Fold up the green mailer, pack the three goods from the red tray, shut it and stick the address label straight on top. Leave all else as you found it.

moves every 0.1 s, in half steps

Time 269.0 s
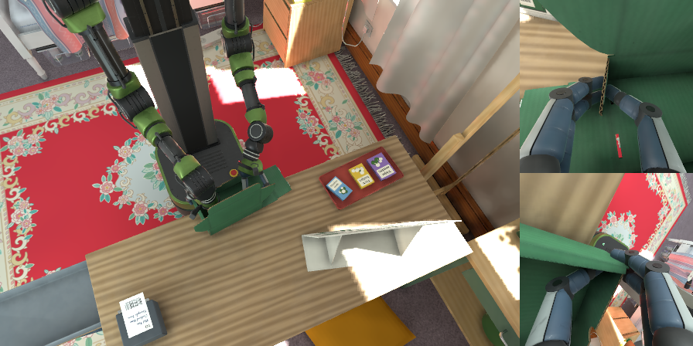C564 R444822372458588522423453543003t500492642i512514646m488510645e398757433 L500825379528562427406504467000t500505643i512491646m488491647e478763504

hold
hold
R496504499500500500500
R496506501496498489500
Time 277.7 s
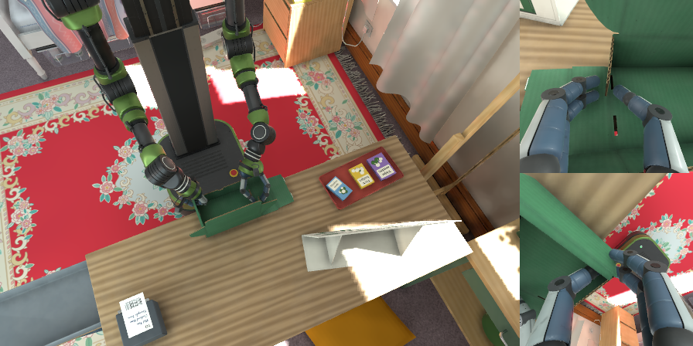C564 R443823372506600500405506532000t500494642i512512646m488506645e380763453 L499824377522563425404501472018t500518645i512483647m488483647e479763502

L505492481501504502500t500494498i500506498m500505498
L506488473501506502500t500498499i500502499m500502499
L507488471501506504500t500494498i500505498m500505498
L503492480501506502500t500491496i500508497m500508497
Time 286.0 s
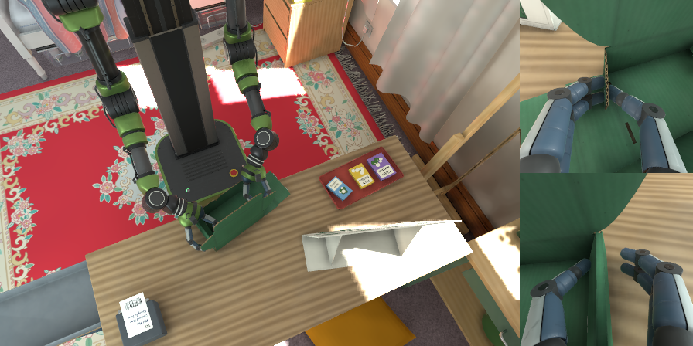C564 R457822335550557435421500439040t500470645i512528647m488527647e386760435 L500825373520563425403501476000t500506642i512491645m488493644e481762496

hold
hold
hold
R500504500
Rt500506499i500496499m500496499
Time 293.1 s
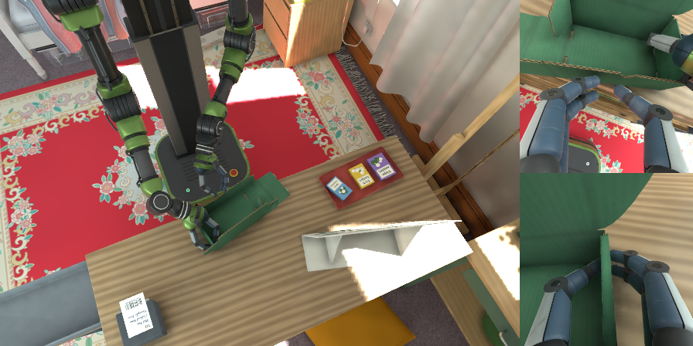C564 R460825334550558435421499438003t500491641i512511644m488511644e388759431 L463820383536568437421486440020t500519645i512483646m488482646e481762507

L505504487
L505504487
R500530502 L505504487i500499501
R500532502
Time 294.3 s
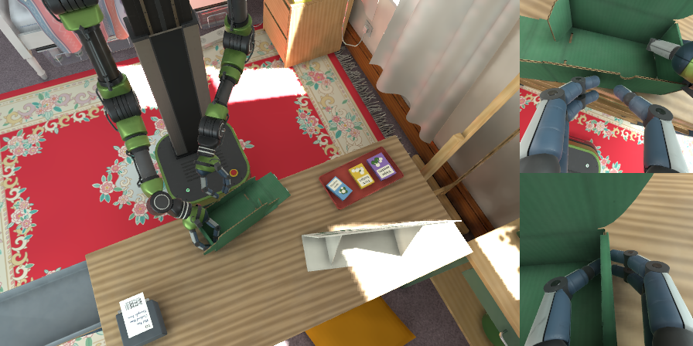C564 R460826334549559436421499439004t500491641i512512644m488511644e388758431 L465819381536568437421486440020t500519645i512483646m488482646e481762506

Rt500510496i500491497m500490497
Rt500507498i500492498m500492498
Rt500506498i500494498m500493498 Li500497501
R500536502t500505498i500494498m500494498
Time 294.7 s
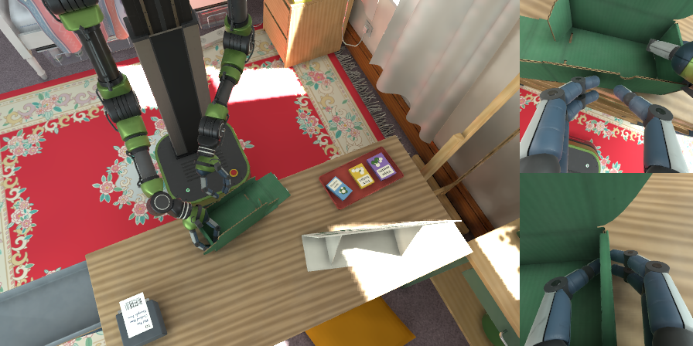C564 R459826335548560437421499439005t500490642i512512645m488512645e389758431 L465819381536568437421486440020t500519645i512482646m488482646e481762506

R500538502t500504498i500495498m500495498
R500538502t500504499i500495499
R500540502
Rm500495499
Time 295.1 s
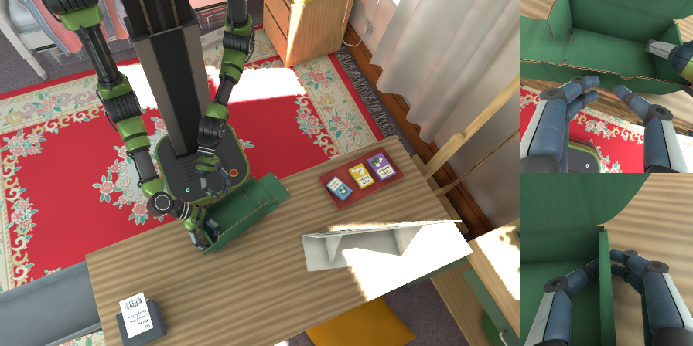C564 R459827334548562437421499439005t500489642i512512645m488512645e389758430 L465819381536568437421486440020t500519645i512482646m488482646e481762506

hold
hold
hold
R501528502t500504499i500496499m500496499 L497504497
R501520504t500501500i500499500m500499500 Li500497502
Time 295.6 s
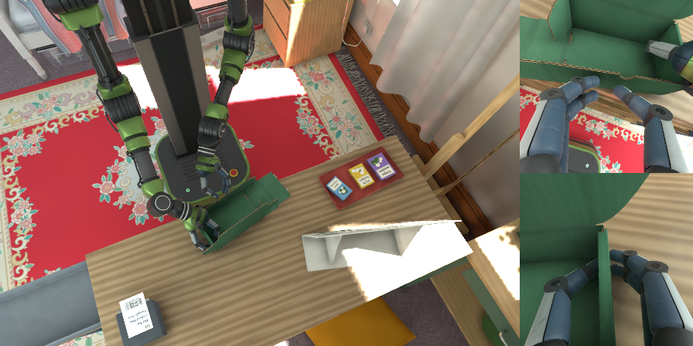C564 R459827334547563438421499439005t500489643i512511645m488511645e389758430 L465819381536568437421486440020t500519645i512482646m488482646e481762506

R501512504t500499500i500501500m500501500 L496504501
R499504504 L495504505t500505500i500492501m500495500
R497496505490500491500t500498500i500501500m500501500 L493506511i500491501
R494486507492500492500t500497500i500502500m500502500 L494504517i500492500
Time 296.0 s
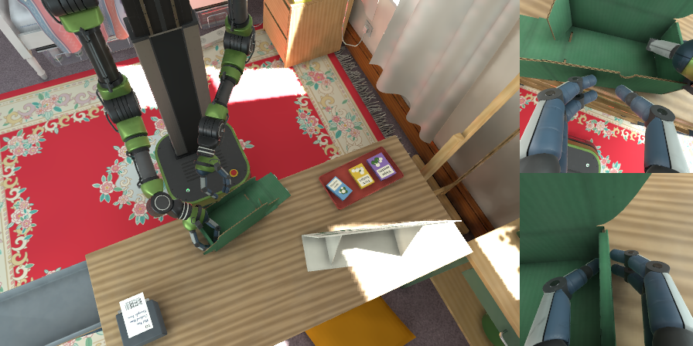C564 R459826334548561437421500439009t500487643i512513645m488513646e388759432 L465820381536569437421486440028t500522645i512476648m488479646e481763507

R491480510495502495500t500491501i500509500m500509500 L492502523i500499499
R489472514500502498500t500489502i500511501m500511501 L494502527503502497500t500504500i500499499m500495500
R486464515509502504500t500490502i500510501m500510501 L497508530521514474500t500512500i500491499m500487500
R483458519520500511500i500505501m500505501 L501516531543526451500t500520500i500482499m500480500
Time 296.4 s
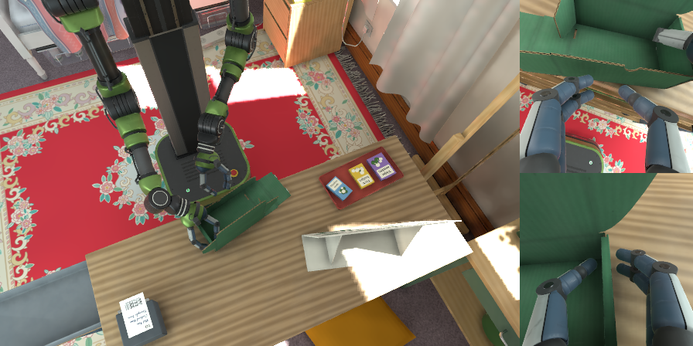C564 R458822336548562437420501440029t500477645i512523646m488523646e386760436 L465820385538569438420491441038t500528645i512472647m488473647e482762510

R481454518526500512500 L504522534559536432500t500524500i500477500m500476500
R481454518530500513500m500501500 L507526539565538425500
R484452517532500514500 L513526542563538427500
R488450518530498513500m500499500 L517524541557538433500
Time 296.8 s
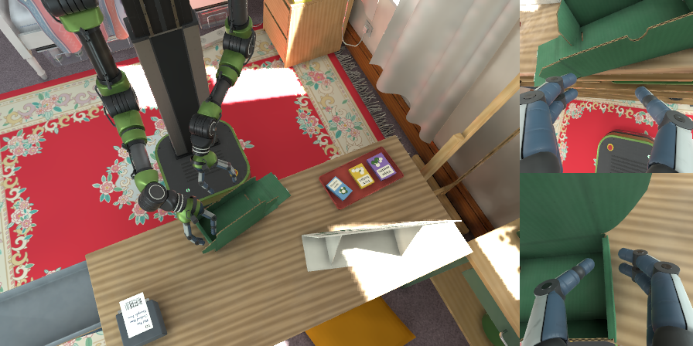C564 R455814340543574449420504440033t500474645i512525647m488525647e385760437 L466823392554569452416542465083t500551646i512451647m488451647e481763504

R494452517528498511500t500504499i500497499m500497499 L520524538548536444500
R504460519524498510500t500501500i500498500m500498500 L521524534540534454500
R521472524521498507500t500505499i500496499m500497499 L520524529529530466500
R537486527515498506500t500499500i500501500m500501500 L517522525520530476500
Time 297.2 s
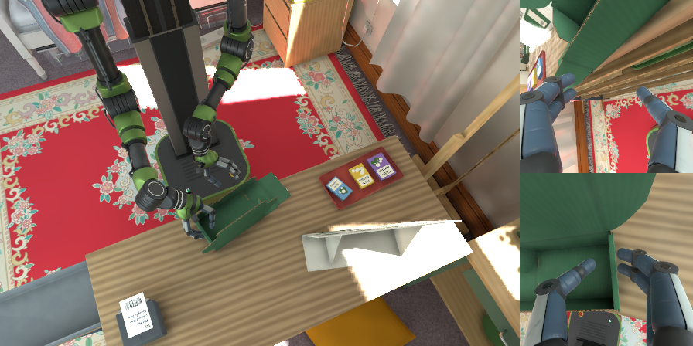C564 R456807343538584461420508440029t500477645i512522646m488522646e387760435 L470827398564563456429570495085t500552645i512450647m488450647e479763500

R548496532512500503500t500499501i500501501m500501501 L518522521514528483500
R554502533508500500500t500498501i500501501m500501501 L520522521511528486500
R552506531508500500500 L520522519510528486500
R547512528 L520522521510530486500
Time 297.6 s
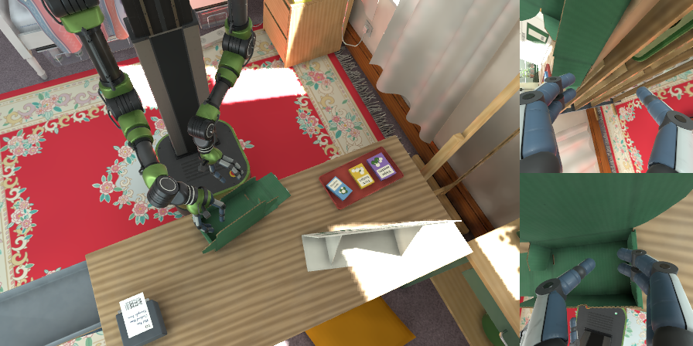C564 R464806349537586466420511441031t500476646i512523647m488523647e389759434 L474830401562560450436576513085t500552645i512450647m488450647e481763504

R538520521504498501500 L520520519510530486500
R527530517504498501500 L522522522510530486500
R514540510 L524520522510528486500
R505548505 L524520522510528486500
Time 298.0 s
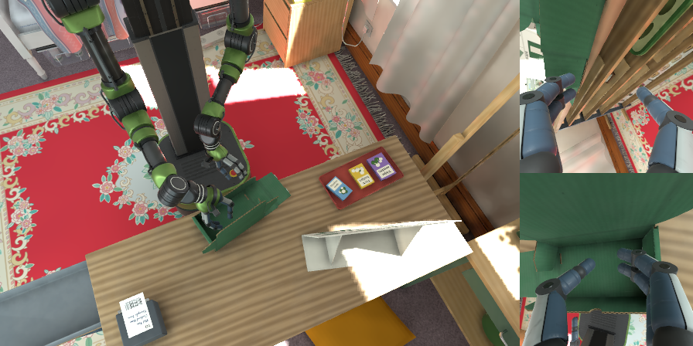C564 R470810352536588468421511440030t500476646i512523647m488523647e391759433 L478833404558559443446580528085t500552645i512450647m488450647e482762509

R498554501 L526520521510528486500
R496558501 L526520521510530486500
R496558499 L527520523510530486500
R496554499 L526520521509528488500
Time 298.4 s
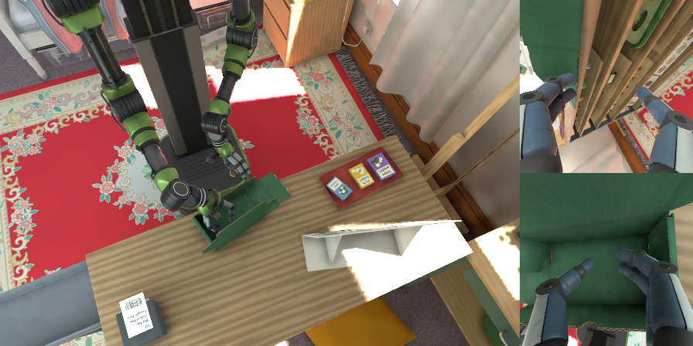C564 R470819352537588469421512440030t500476646i512523647m488523647e392758432 L482836408552558437459582540085t500552645i512450647m488450647e483762513

R496538499 L517514514508520492500
hold
hold
R498504501 L498502501
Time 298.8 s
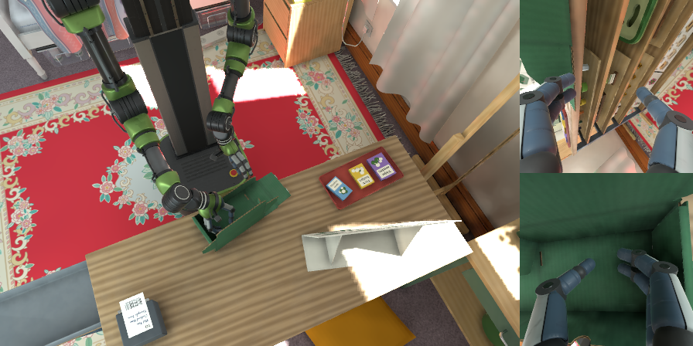C564 R470824351537588469421512440030t500476646i512523647m488523647e393758431 L485838409548558435465581547085t500552645i512450647m488450647e483761516

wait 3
L498502501
R498500501 L500500502
hold
hold
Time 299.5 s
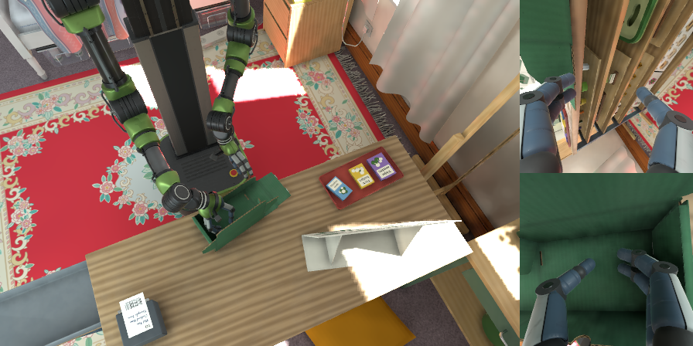C564 R470824352537588469421512440030t500476646i512523647m488523647e393758431 L485837410548558435465581547085t500552645i512450647m488450647e483761516

L498502501
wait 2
L494456501498472510500t500492500i500508500m500509500
L490414500497444522500t500488500i500511500m500512500
L490390489490428533500t500488500i500511500m500512500
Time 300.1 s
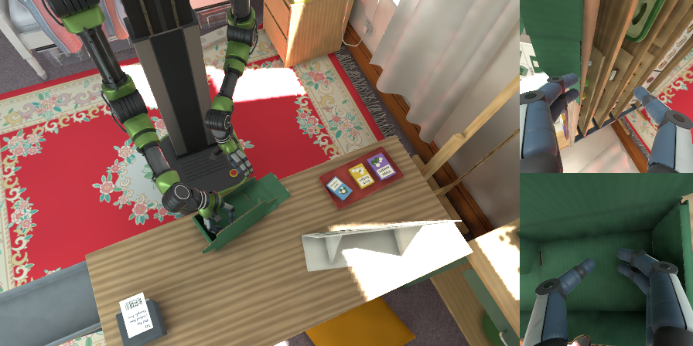C564 R470824352537588469421512440030t500476646i512523647m488523647e393758431 L485832410553560441456580541073t500545646i512455647m488456647e483761516

L494398482484428541500t500488500i500512500m500512500
L500420467470436548500t500488500i500512500m500512500
L506438458458444554500t500488500i500512500m500512500
L511452453450450556500t500488500i500513500m500512500
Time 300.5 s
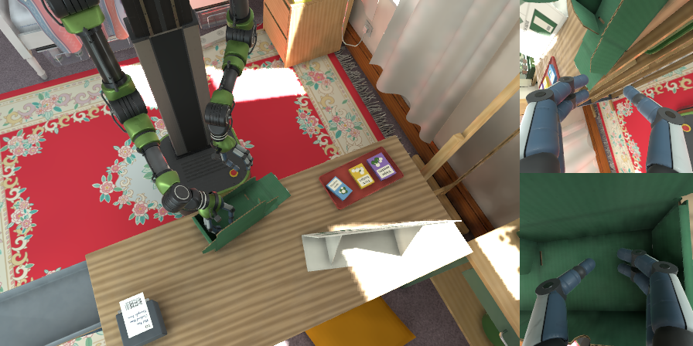C564 R470824352537588469421512440030t500476646i512523647m488523647e393758431 L485817405557568454426567507045t500531646i512469647m488470647e482761515

L514458450446452555500i500509500m500508500
L516460450444454553500t500493498i500506498m500505499
L520464451447458551500t500497500i500504500m500503500
L524472452450462546500t500495499i500505499m500504499
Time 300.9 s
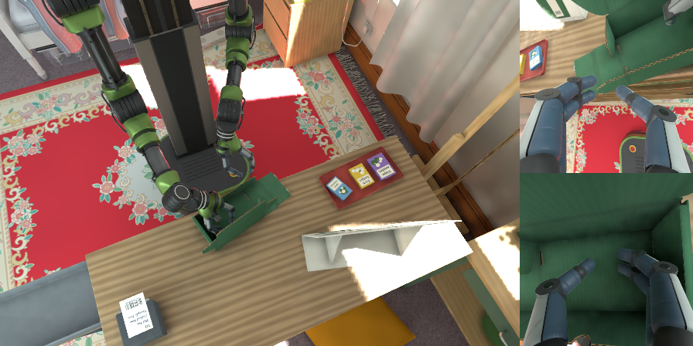C564 R470824352537588469421512440030t500476646i512523647m488523647e393758431 L487810397548569447413536468027t500522645i512479646m488478646e480761519

L527480449458468537500t500487495i500511497m500511497
L529492445467474527500t500498500i500502500m500502500
L531500440475480521500t500493498i500506499m500506499
L529510437482484514500t500506503i500496502m500496502
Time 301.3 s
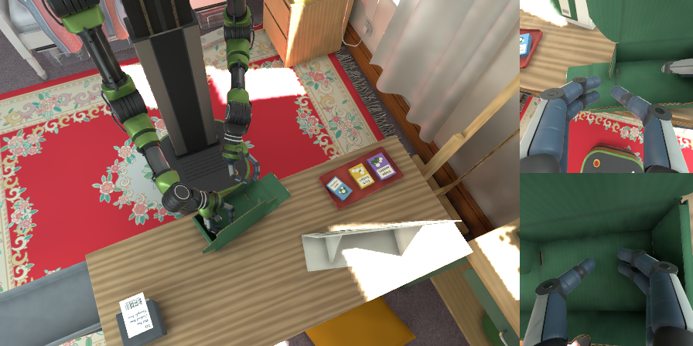C564 R470824352537588469421512440030t500476646i512523647m488523647e393758431 L492807387545566440415510448014t500515643i512485645m488484645e479761516

L527516439485486511500m500497501
L526522444490490508500t500506502
L522526452492492506500
L518532461495494503500
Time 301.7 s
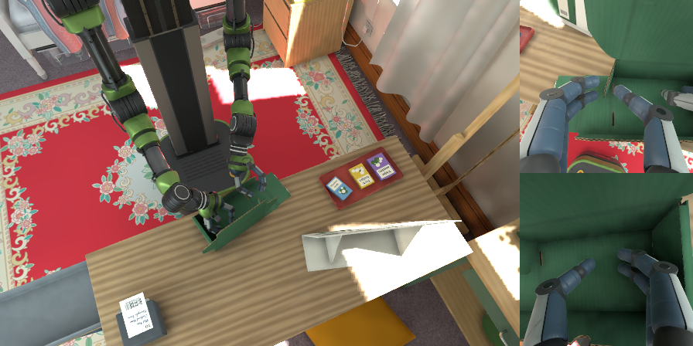C564 R470824352537588469421512440030t500476646i512523647m488523647e393758431 L498810378545565439419502442021t500519645i512482647m488481646e479762507

L516538469496496501500
R496508499 L513542472
R495516497 L512544476
R493520494 L509544478
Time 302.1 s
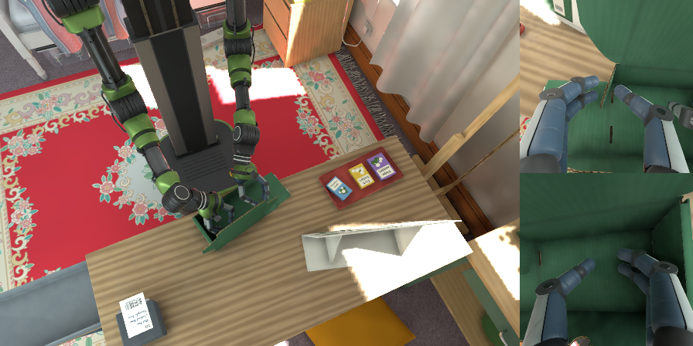C564 R470825352537588469421512440030t500476646i512523647m488523647e393758431 L500816372546564438420500440022t500520645i512482647m488481646e479763501

R491520494500502498500 L507542481
R493516496 L487530487
L467516492500500502500
L452504493494500509500
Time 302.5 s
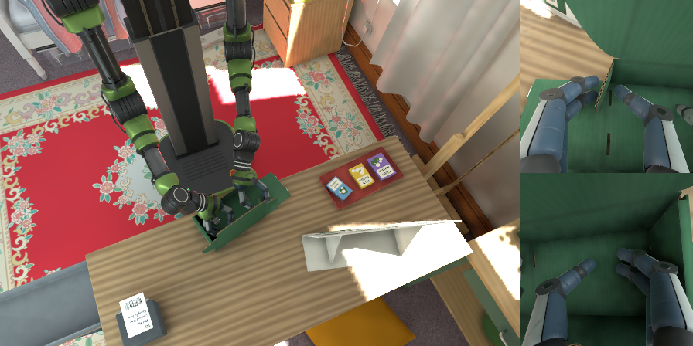C564 R469826351537587468420512441029t500476646i512523647m488520645e393757430 L499822370546564438420500440022t500520645i512482647m488481646e480762497

Rm500504502 L448500486488500518500
Rm500505502 L452498476481502526500
L461496466476502531500
Rm500506503 L474496461476500531500
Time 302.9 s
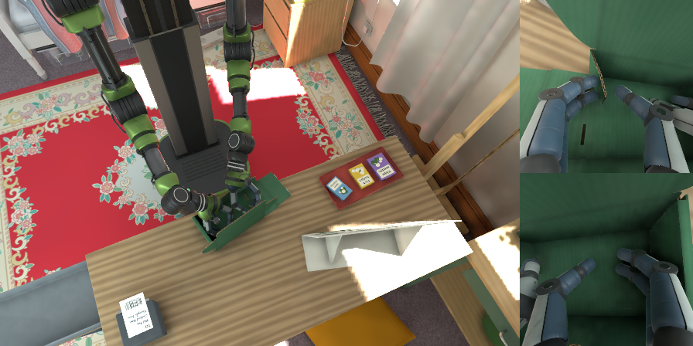C564 R469826351537587468420512441029t500476646i512523647m488520645e393758430 L491821366538563432421485441022t500520645i512481647m488481646e479762496

Rm500507503 L485498461479500528500
L491500469
Rm500508504 L494502482492500508500
Rm500509504
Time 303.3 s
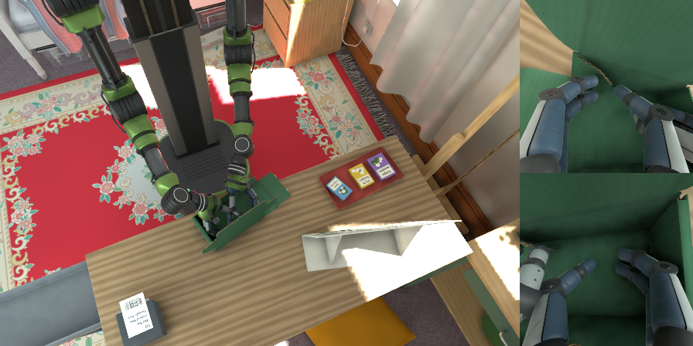C564 R469826350537587468420512441028t500476646i512523647m488520645e393758430 L489820361530561427424470443022t500519645i512480647m488481646e480762492

hold
Rm500510504 Lt500501500
Rt500499500m500511503 Li500502499
Lt500501501
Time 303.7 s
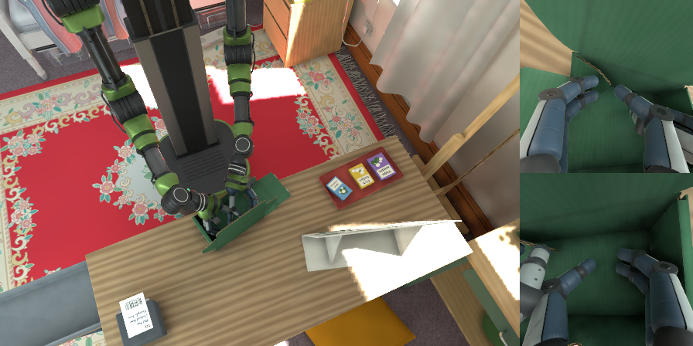C564 R469826351537587468421512441029t500476646i512523647m488520646e393758430 L489820361530561426424469443022t500520645i512481647m488481646e480762492

Rm500511503 L498506500502500499500t500501501
Rm500512503 L504508511509500490500
L509510523515500481500t500501500
Rm500513504 L514512534519500474500
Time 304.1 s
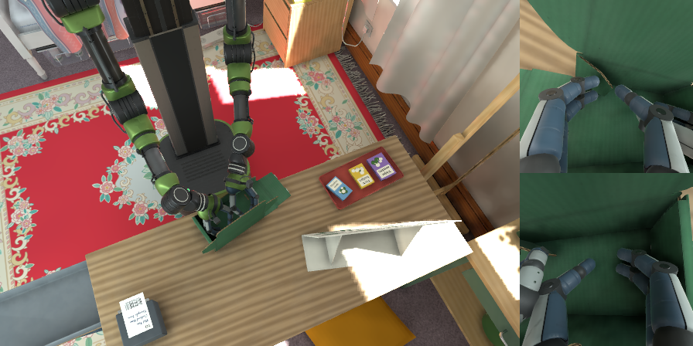C564 R469826351537587468421512440029t500476646i512523647m488520646e393758430 L490820363534562430422477442023t500521646i512482646m488481646e480762493

L520512538519500472500
R498512501502500500500m500514504 L538512538522500470500
Rm500514504 L556510532519500472500t500499500i500499501
Rm500514504 L550510522515498479500
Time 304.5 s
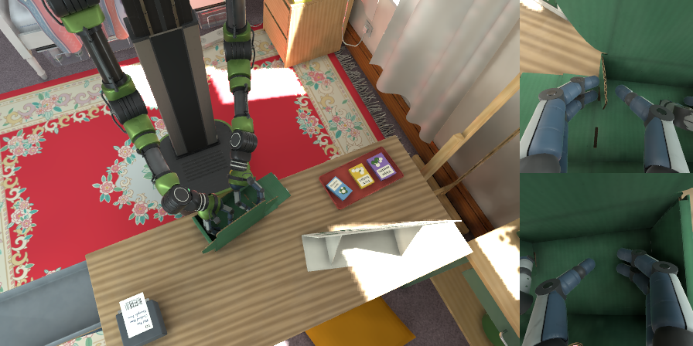C564 R469826351537588468421512440030t500475646i512523647m488521646e393758430 L497821369544564437420496441023t500521646i512481646m488481646e480763497

Rm500515504
L510504502
Rm500515503
hold
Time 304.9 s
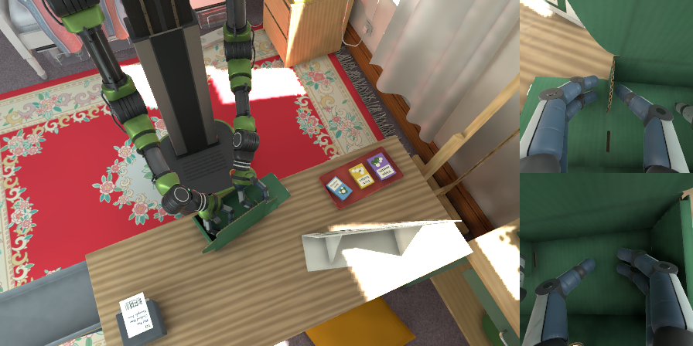C564 R469826351536588468421512440030t500475646i512523647m488522646e393757430 L500822370546564439420500440023t500520646i512481647m488481646e480763497

Rm500516503
hold
hold
Rm500517504 L497502497
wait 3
